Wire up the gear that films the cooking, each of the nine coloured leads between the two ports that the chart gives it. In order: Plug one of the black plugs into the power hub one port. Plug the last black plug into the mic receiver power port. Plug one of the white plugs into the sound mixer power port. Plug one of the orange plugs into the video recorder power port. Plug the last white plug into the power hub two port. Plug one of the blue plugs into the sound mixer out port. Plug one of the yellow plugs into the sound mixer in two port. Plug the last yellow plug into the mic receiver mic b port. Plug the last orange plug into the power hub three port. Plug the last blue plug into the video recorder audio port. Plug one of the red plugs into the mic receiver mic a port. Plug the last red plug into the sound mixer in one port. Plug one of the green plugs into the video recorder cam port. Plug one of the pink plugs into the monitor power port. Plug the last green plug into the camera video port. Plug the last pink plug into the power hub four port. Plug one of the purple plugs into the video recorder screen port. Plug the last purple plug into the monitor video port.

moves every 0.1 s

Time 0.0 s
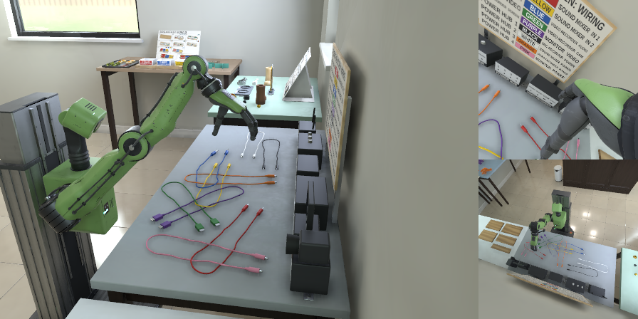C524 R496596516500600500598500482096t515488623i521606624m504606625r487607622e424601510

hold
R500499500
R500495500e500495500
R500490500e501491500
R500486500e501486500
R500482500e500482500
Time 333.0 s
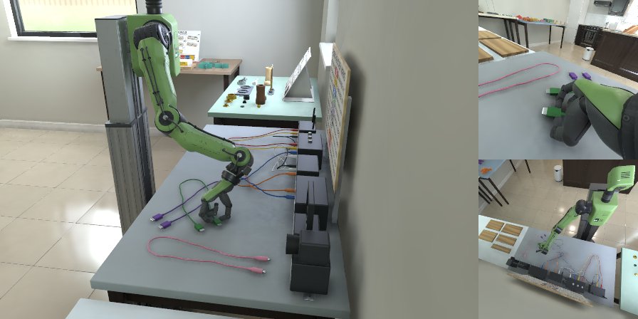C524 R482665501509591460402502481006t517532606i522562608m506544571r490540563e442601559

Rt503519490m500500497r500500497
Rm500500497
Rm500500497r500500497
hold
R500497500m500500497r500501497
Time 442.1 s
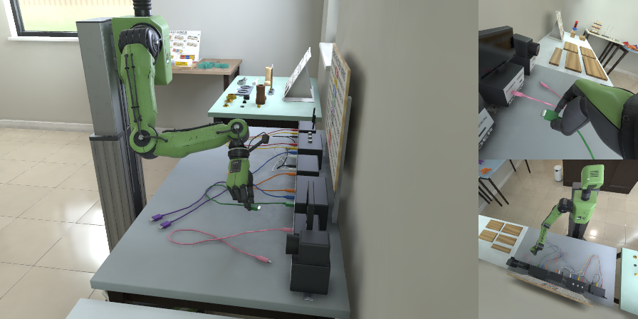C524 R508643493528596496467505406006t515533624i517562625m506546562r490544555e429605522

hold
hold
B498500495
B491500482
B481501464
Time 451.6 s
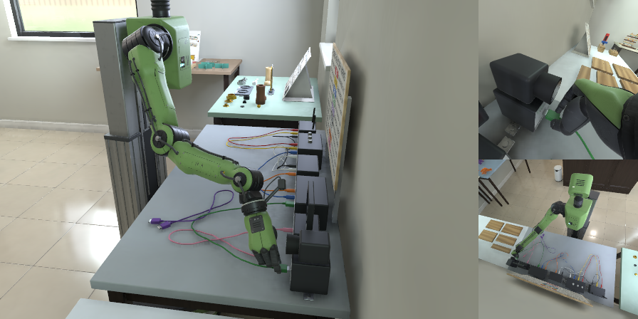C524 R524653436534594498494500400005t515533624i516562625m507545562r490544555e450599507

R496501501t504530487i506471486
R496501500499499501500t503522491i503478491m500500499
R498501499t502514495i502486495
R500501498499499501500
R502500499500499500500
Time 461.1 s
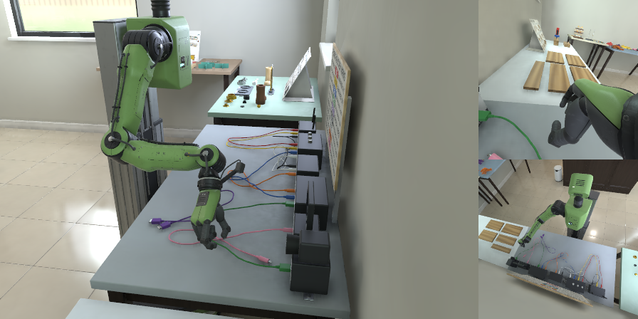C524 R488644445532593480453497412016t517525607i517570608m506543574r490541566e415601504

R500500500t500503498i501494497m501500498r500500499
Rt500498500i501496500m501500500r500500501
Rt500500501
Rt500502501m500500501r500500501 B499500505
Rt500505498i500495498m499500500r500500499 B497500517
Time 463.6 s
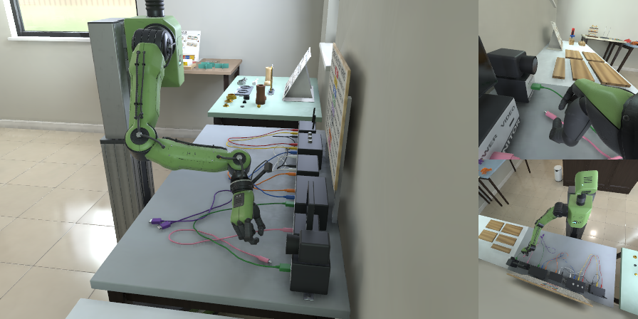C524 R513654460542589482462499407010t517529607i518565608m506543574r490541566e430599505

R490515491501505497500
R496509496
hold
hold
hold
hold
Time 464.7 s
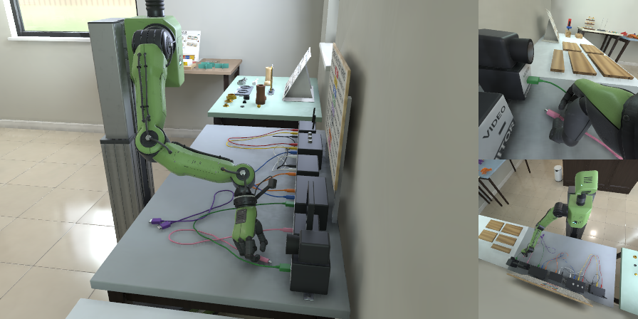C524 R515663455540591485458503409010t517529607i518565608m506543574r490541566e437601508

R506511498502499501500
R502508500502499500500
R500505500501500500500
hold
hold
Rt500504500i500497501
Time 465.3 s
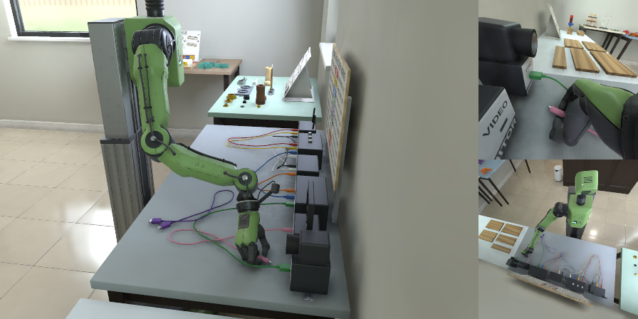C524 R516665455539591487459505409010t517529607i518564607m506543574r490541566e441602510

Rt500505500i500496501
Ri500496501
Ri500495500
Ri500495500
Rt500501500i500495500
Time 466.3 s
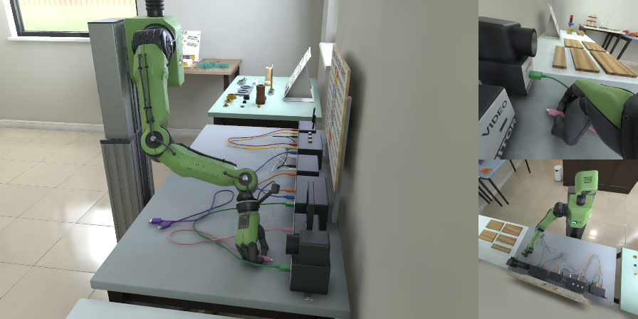C524 R516666455539591487459505409000t517536605i519557607m506543571r490541564e441602510

R500501500t502513493m500500497r500500497
Rt501510495i501490494m500500497
Rt502512494i501488493m500500497r500500497
Rt502514493i502486492m500500497
R500500500t503516490i503484490m500500497r500501497
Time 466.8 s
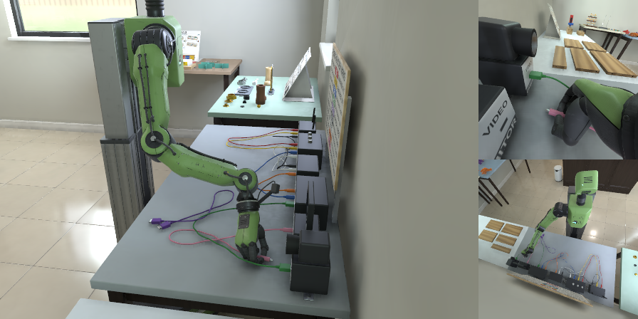C524 R516666455539591487459505409000t517536606i519557607m506543567r490541559e441602510

R500494500499500500500t503518489i503482488m500500497r500501497
R500486500498500501500m500501498
R500476500496500501500t502514492i502485491m500501498r500501498
R500468503496500501500t502510495i502489494m500501498
R501462510495499502500t501508496i501492495m500501498r500501499
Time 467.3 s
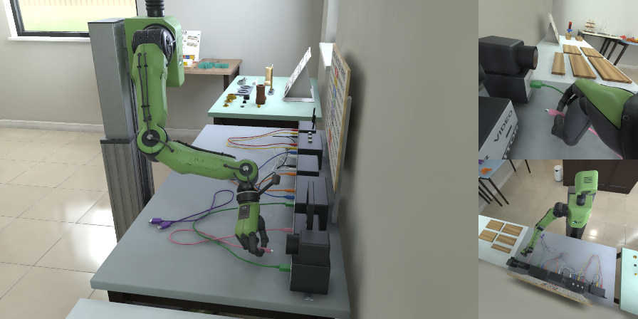C524 R516657456538591483458500409000t517536606i521556608m506544563r490542556e438600507

R504458519496499502500t501509495i499491494m500501499r500501499
R505461533498498502500t502511493i497490493r500501500
R507466547501497501500t503513492i501487492m500500501
R508476557505496500500t503515492i503486491
R509485562508495499500t503516490i503484489
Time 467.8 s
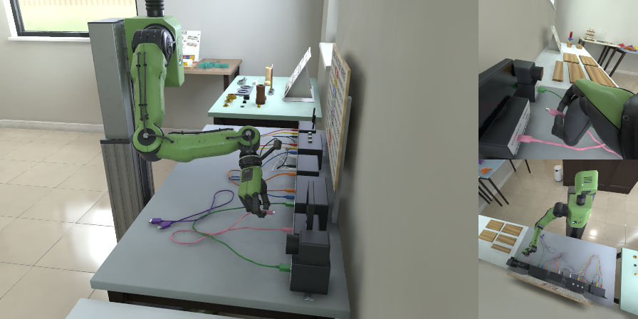C524 R518638474537592484463499407000t517536606i519556608m506545562r490543556e436600507

R510492565510494498500t503518489i503482488
R511495565512493497500
R510499565513493496500
R510503566514494496500
R510507566515494497500
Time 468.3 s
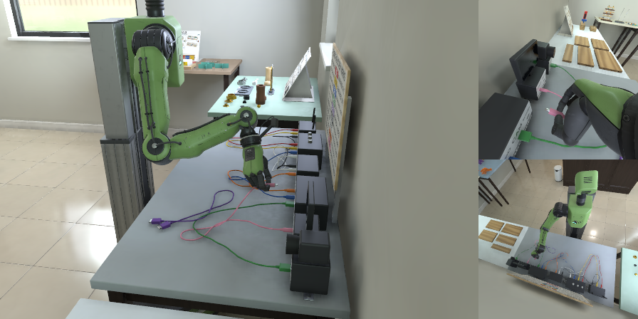C524 R523636508543590507473520406000t517536606i519556608m506545563r490543556e439611522

R510509565515494498500
R510512564516494499500
R510516563516495500500t503516490i503484488
R510520562516495501500t502512493i502488492m500500499r500500499
R510522559515495501500t501507496i501492495
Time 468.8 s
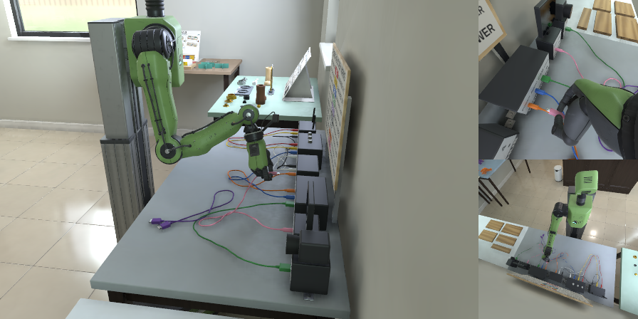C524 R528643541542584535483546413000t517536606i519556608m506545563r490543555e444620545

R513524551513496501500
R515526540510497502500t502510495i502490494
R515523525507498502500t502512493i502488492m500500501r500500501
R513518512t502514492i503487491
R508510503t503516491i503485489
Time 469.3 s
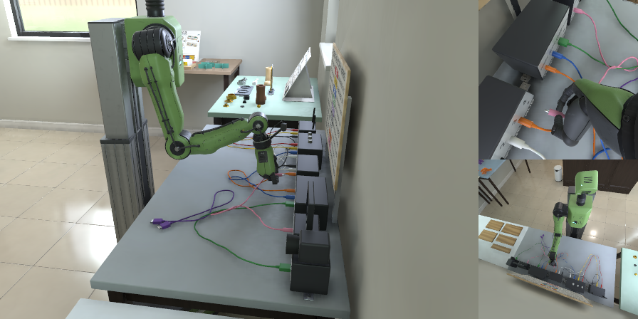C524 R535654559538578550485558420000t517535606i521556608m506545563r490543555e449621559

Rt503515491i501486490
Rt502510495i501490494m500500499r500500499
Rt502508496i502492495
R501500500
R506501499
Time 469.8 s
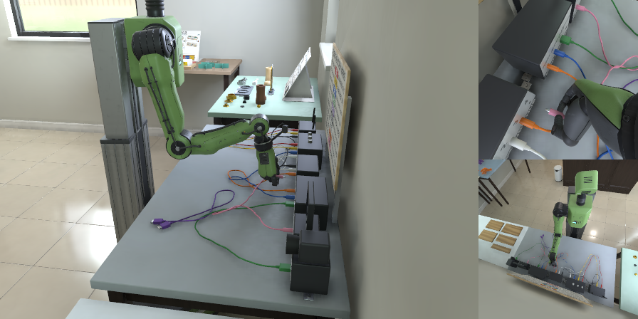C524 R536655559538578550485559420000t517535606i519556608m506545562r490543555e449621559

R512501498
R515502497
R515502497
R512501498
R507500499
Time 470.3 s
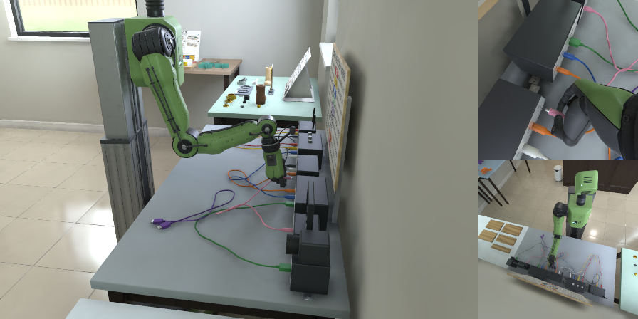C524 R543656558538578550485558420000t517535606i520556608m506545562r490543555e455620559

R503499499
hold
R500500500
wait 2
R500500500
hold
R501500500
R503500499
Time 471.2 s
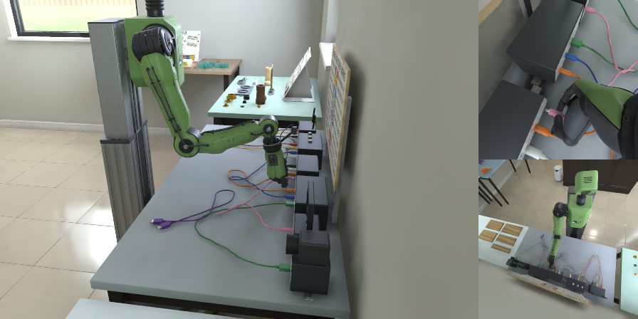C524 R543656558538578550485558420000t517535606i520556608m506545562r490543555e456619558

R504500499
R503500499
R503500500
R503500500
R504499500
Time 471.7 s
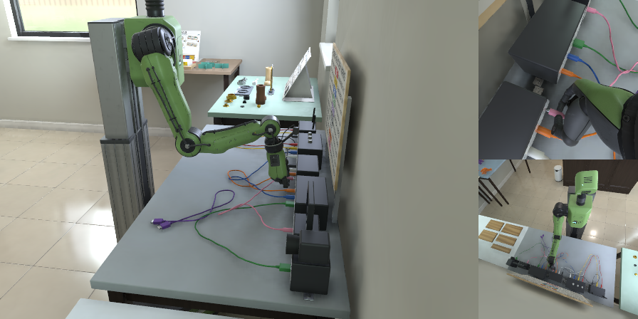C524 R545656557538578550485558420000t517535606i520556608m506545562r490543555e457619558

R504499500t501510495i501490493m500500501r500500501
Rt502512494i502488492
Rt502514493i502486491
R502500500t503515492i503485490
Rt503517491i504483488
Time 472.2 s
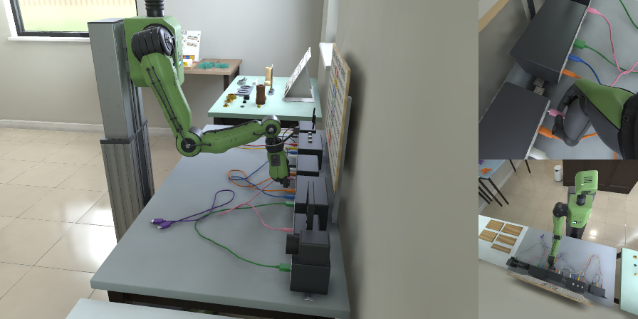C524 R545656557538578550485558420000t516536605i519556608m506545563r490543556e458619558

Rt503518490i503482487
hold
R503499500i504482487
R505499499
R506499499
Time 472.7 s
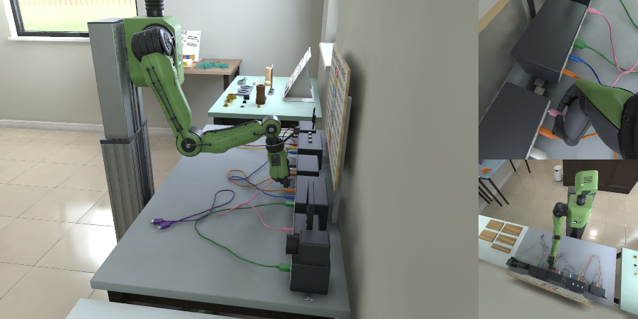C524 R546656557538578550485558420000t516536606i519556608m506545563r490543556e458618558

R507499499
hold
hold
R505499500
hold
hold
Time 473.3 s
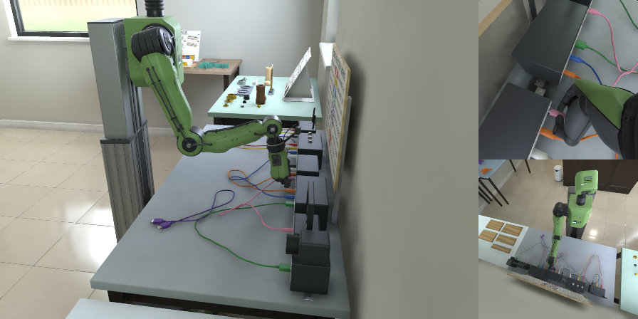C524 R546656557538578550485558420000t515536605i519556608m506545563r490543556e459618558

R507499500
R508498500
R510498500
R510498500
hold
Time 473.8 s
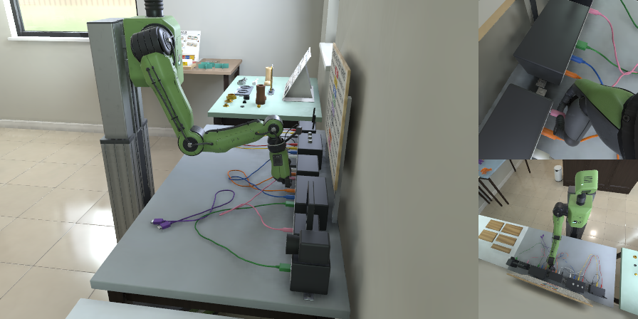C524 R548656557538578550485558420000t514537605i518557608m506545563r490543556e460618558

hold
R506498500
hold
R505498500
R502499500
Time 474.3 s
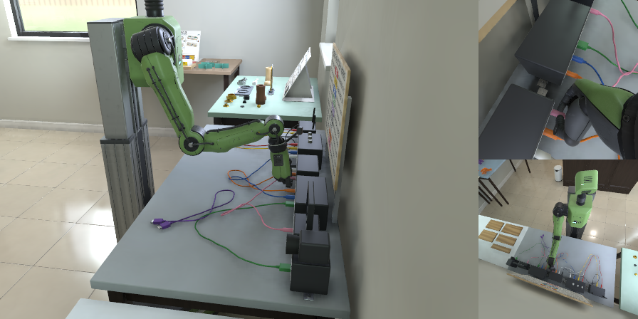C524 R548656557538578550485558420000t514537605i518557608m506545563r490543556e461618558

R500499500t504513493i503485490
R499500499t501505498i501495497
R499499498500501499500t500499500i500501500
R496493496499501499500t499498500i499502500
R491487494498499499500t499497500i499503500
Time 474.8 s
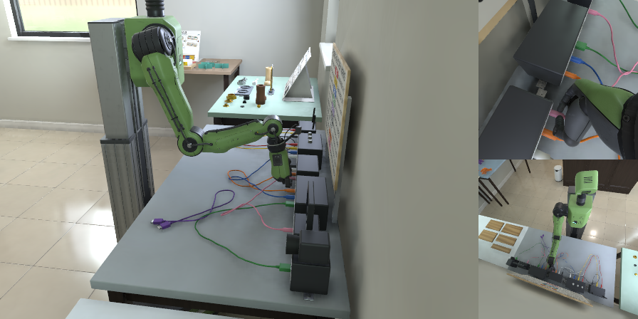C524 R547655556539578549485558420001t514535606i518558608m506545563r490543556e459618558

R484482498497492497500t499495501i499504499
R479479505495486494500t501496501i499506500m500499505r500498504
R480481512495483492500t503497501m500499506r500497506
R483485515496482492500t503499500m500500506r500498507
R488491515497485494500t502499500m500500506r500499506
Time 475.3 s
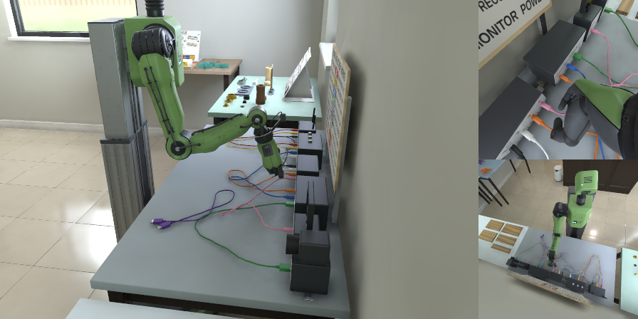C524 R538645559536578552510552415009t516530607i517564608m506544568r490541561e448621558

R492494511498489496500m500500505r500500504
R496497507m500500502r500500503
R499499503500498499500m500500502
hold
hold
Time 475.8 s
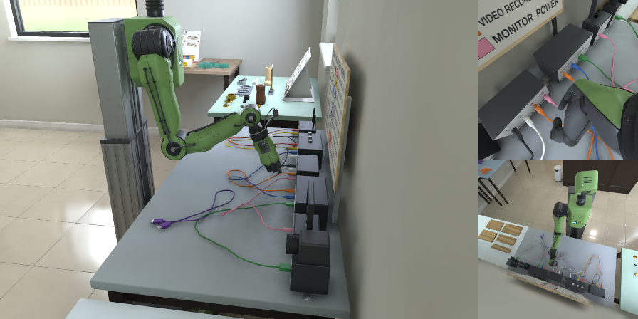C524 R536644562534577554521550416009t517530607i517565608m506544573r490541566e445622559

hold
B494500498
B482500494
B469500489
B457501484
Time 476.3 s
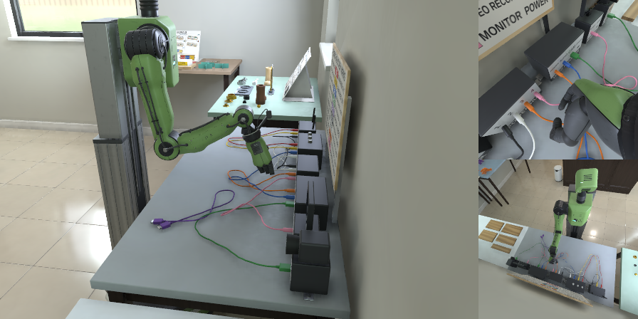C524 R526644560534577553518550415009t517530607i517565608m506544574r490541566e438622559

R496498500 B448501480
B440501479
B435501478
B433502475
B434502475
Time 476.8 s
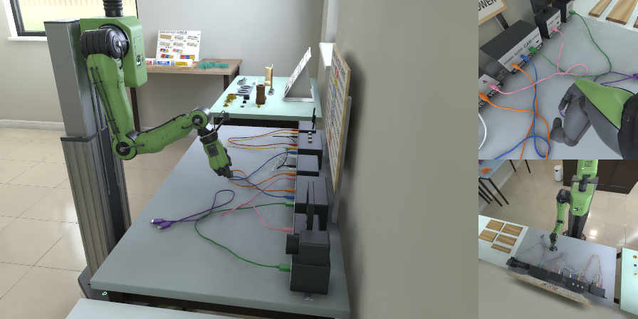C524 R489644553539577550511550414009t517530607i517565608m506544574r490541566e402622560

B437501478
B443501481
B451501482
B462501485
B474500491
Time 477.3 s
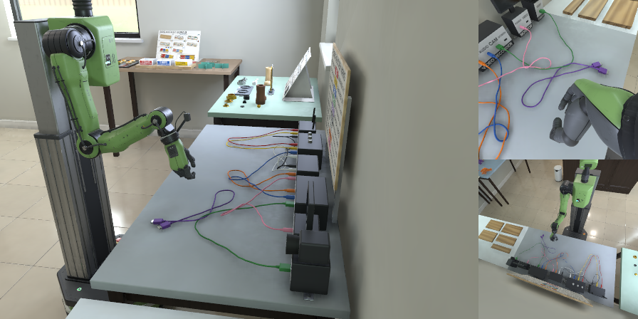C524 R459644550543577547506550413009t517530607i517565608m506544574r490541566e371622563

B487500496
hold
hold
hold
hold
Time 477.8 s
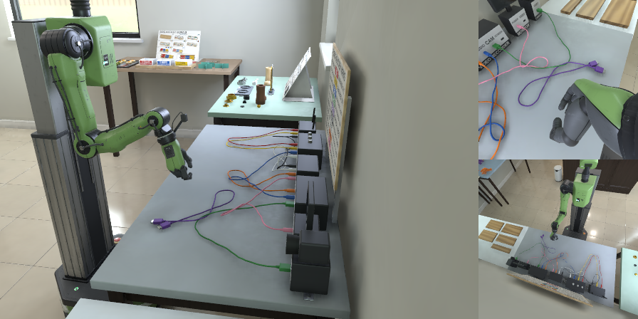C524 R458644550542577547505550413009t517530607i517565608m506544574r490541566e368622564

hold
hold
hold
R503501499498496500500i500499500
R505502498496491500500
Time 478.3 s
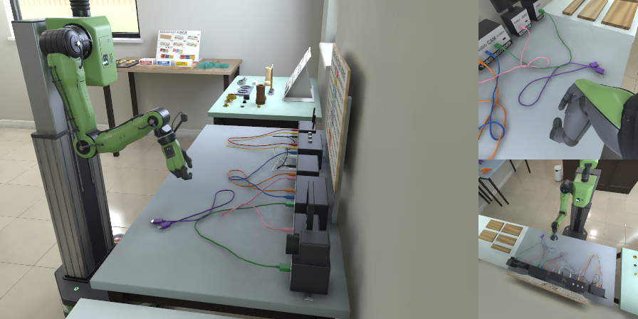C524 R458644550541578547509548413009t517530607i517564608m506544574r490541566e368622563

R509504497493486499500
R512505497491482499500
R515506496488477499500
R518506495486474499500
R518507495485472499500
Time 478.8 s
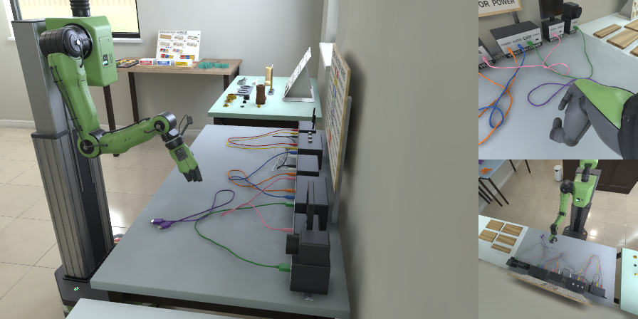C524 R465648548524587543543530415009t517530607i518564608m506544574r490541566e372621562

R518507495484472499500
R518507496484473498500
R519507496483474498500
R518507496483474499500
R517508496483475499500
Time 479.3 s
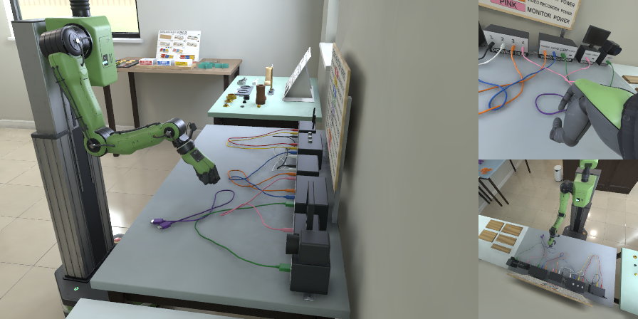C524 R474652545509597523580507440009t517530607i518564608m506544574r490541566e378620561

R516508497485478499500
R513509498487482500500
R509510498490487500500
R505512499494491500500
R503508499497496500500
